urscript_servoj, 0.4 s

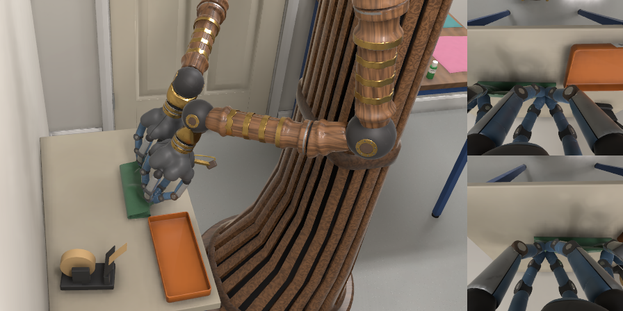R joints 77 30 -142 101 -5 -69 27, 437 -70 56, 40 0 -92, 64 71 28, 5, tips 0 -12 179, 13 0 179, 0 13 179, -13 1 180. L joints -36 -19 1 101 -14 -64 -5, 437 72 55, 38 0 -92, -66 70 -27, 3, tips 0 11 178, 12 0 178, -1 -12 177, -12 -1 178. Torso joints 632. Base. Camera 613 1172 1213, -25 -70 -67, -96 25 10
servoj([1.3362, 0.5187, -2.4860, 1.7619, -0.0842, -1.2004, 0.4707]) # right
rq_move(249) # right
set_thumb([0.000, -0.012, 0.179]) # right
set_index([0.013, 0.000, 0.179]) # right
set_middle([0.000, 0.013, 0.179]) # right
set_ring([-0.013, 0.001, 0.180]) # right
servoj([-0.6211, -0.3271, 0.0129, 1.7620, -0.2459, -1.1183, -0.0913]) # left
rq_move(251) # left
set_thumb([0.000, 0.011, 0.178]) # left
set_index([0.012, 0.000, 0.178]) # left
set_middle([-0.001, -0.012, 0.177]) # left
set_ring([-0.012, -0.001, 0.178]) # left
set_torso([0.632])
set_base([0.000, 0.000, 0.0000])

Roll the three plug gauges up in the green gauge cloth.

servoj([1.2566, 0.5622, -2.5574, 1.7325, -0.1364, -1.1681, 0.6448]) # right
rq_move(253) # right
set_thumb([0.000, -0.010, 0.178]) # right
set_index([0.011, 0.000, 0.178]) # right
set_middle([0.000, 0.011, 0.178]) # right
set_ring([-0.011, 0.000, 0.179]) # right
servoj([-0.6245, -0.3786, -0.0313, 1.7323, -0.3106, -1.0276, -0.0028]) # left
rq_move(255) # left
set_thumb([0.000, 0.004, 0.174]) # left
set_index([0.001, 0.000, 0.172]) # left
set_middle([0.000, -0.001, 0.171]) # left
set_ring([-0.001, 0.000, 0.171]) # left
set_base([0.000, 0.000, 0.0001])
